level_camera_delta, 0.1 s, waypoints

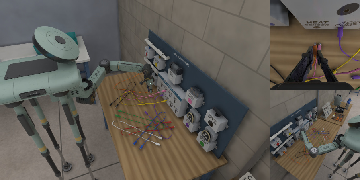R 142 1000 1219, 19 98 7, 36 0 -93, 13. Base. Camera 1072, 0 63 77, 100 0 0

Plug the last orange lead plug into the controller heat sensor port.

R511505500500499500487 B500500500
